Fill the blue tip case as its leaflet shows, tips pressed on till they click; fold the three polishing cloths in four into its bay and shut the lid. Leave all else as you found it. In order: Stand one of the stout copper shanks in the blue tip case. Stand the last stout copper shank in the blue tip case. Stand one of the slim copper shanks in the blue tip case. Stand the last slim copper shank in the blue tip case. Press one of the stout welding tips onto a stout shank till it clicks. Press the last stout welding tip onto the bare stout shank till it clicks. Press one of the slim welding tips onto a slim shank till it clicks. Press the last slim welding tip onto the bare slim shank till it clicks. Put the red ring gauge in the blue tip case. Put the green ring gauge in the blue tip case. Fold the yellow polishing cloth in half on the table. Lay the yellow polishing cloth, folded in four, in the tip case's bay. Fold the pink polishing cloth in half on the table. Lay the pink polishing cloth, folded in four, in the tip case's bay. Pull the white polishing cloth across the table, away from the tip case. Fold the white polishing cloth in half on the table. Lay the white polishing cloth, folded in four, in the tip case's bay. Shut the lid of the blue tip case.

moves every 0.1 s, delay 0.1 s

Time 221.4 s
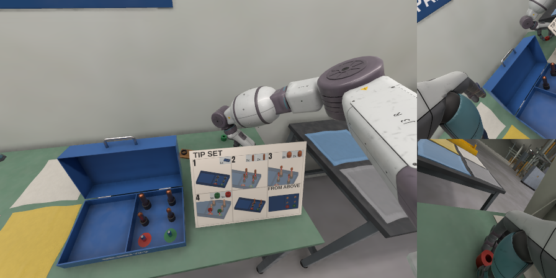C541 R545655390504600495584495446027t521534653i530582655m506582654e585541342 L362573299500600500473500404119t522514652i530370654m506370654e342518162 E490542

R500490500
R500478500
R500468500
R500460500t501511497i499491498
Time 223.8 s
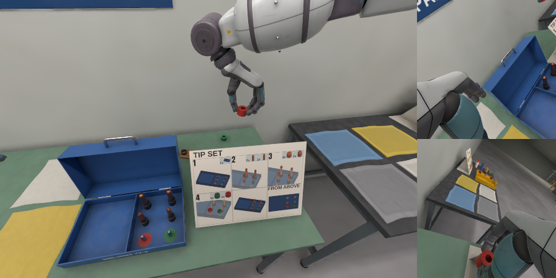C541 R528572373500600501599500488026t521535653i530582655m506582654e596488326 L362573299500600500473500404119t522514652i530370654m506370654e342518162 E490542

R470493466499484500500
R471493466499485500500e487486497
R471495466499485501500
R471500467499487501500
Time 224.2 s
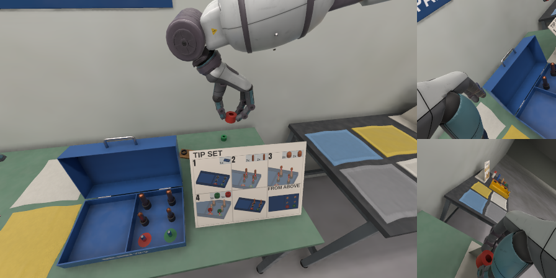C541 R514569357500600501599499515026t521535653i530582655m506582654e590482324 L362573299500600500473500404119t522514652i530370654m506370654e342518162 E490542

R470504467499488500500
R470506468499489500500
R470507468500489500500e475494504
R470508467500489501500e473494503
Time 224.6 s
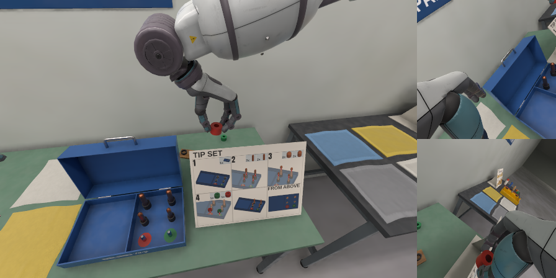C541 R502572343501600501595499532026t521535653i530582655m506582654e580480326 L362574299500600500473500404119t522514652i530370654m506370654e342518162 E490542

R469507466499489501500e471495503
R470508466499489500500e470497504
R470507468499489500500e468498504
R470507468499489500500e467498503
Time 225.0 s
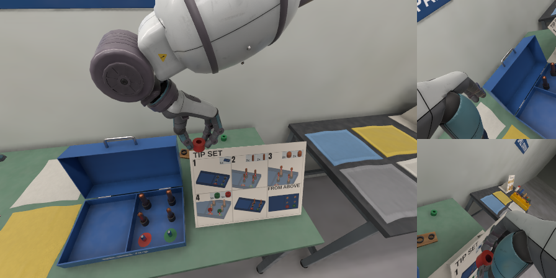C541 R491575330501600501589499545026t521535653i530582655m506582654e570479327 L362573299500600500473500404119t522514652i530370654m506370654e342518162 E490542

R470508468499490501500e466499502
R470510468500490501500e464501502
R471513470500490500500e462503502
R472519475500492499500e459508503
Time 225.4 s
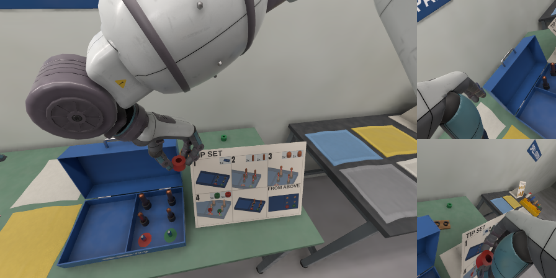C541 R478579317500600501581499558026t521535653i530582655m506582654e555478328 L362574299500600500473500404119t522514652i530370654m506370654e342518162 E490542

R472526479500493499500e457511503
R472530481500494499500
R473531482500494499500
R473531482500494499500e461531508
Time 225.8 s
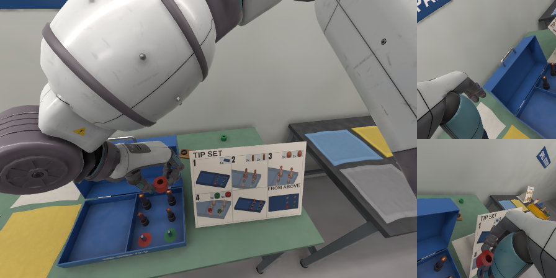C541 R465592307503600502574497567026t521535653i530582655m506582654e531485329 L362574299500600500473500404119t522514652i530370654m506370654e342518162 E490542

R473530481500494500500e467553516
R473531482500494500500e471570521
R474533483500495499500e472578517
R476534485501495499500e474577511
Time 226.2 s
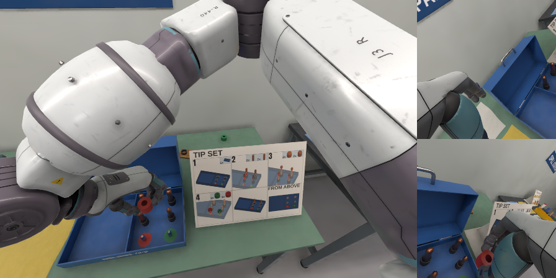C541 R455603300504600502569496573026t521535653i530582655m506582654e520502334 L362573298500600500473500404119t522514652i530370654m506370654e342517162 E490542

R477534487501496500500e478572505
R482539492e485566502
R486541497i499489497m501495498e489553499
R489544500500499500500e491545497
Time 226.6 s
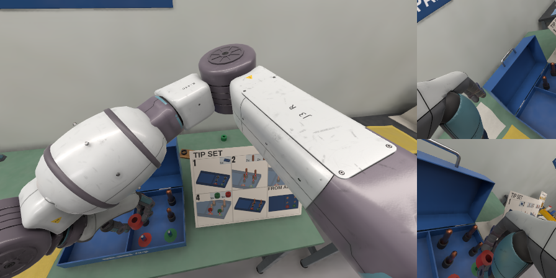C541 R446619295505600502566495575026t521535653i530582655m506582654e511534337 L362574299500600500473500404119t522514652i530370654m506370654e342518162 E490542

R490544500e493542496
R494539501501500501500e497537496
R498534501e500531497
R500525500e501522498
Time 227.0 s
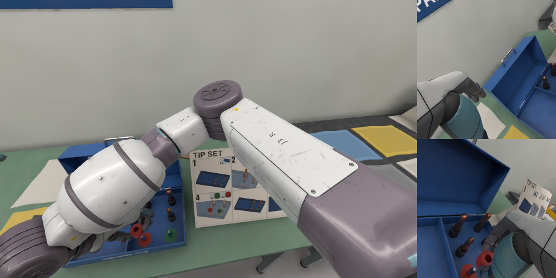C541 R442637295506600503565494576027t521534653i530582655m506581654e508552336 L362574299500600500473500404119t522514652i530370654m506370654e342518162 E490542

R500515500e501514499
R500506500
hold
hold
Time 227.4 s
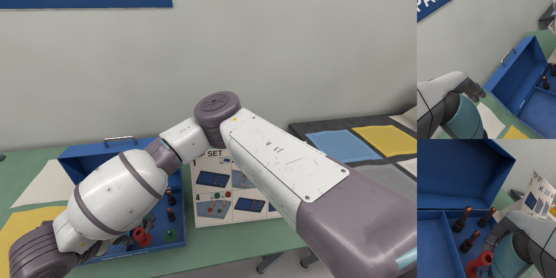C541 R442642295505600503565495576027t521534653i530582655m506581654e508558335 L362573299500600500473500404119t522514652i530370654m506370654e342518162 E490542

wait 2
R500501501
R500502500
R501503500
R501503500
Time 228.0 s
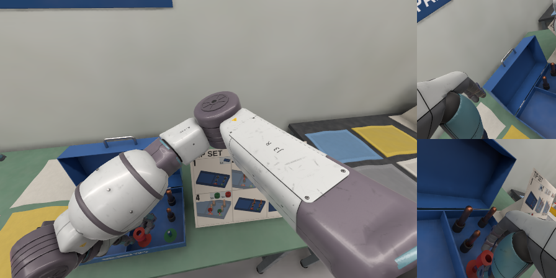C541 R442643295505600503565495576027t521534653i530582655m506581654e508559335 L362573299500600500473500404119t522514652i530370654m506370654e342518162 E490542

R501503500501500500500
R500502500
R500502500
R500503500
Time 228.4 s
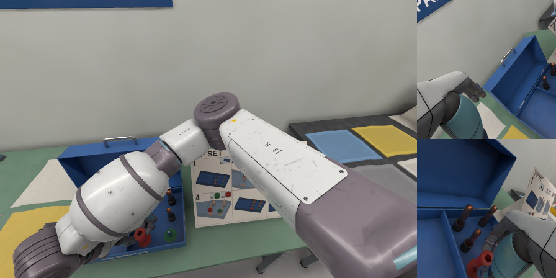C541 R442644295505600504565494576027t521534653i530582655m506581654e508559335 L362573299500600500473500404119t522514652i530370654m506370654e342518162 E490542

R500503500
R500503500e501505499
R500503500e501505499
R500503499e500504499
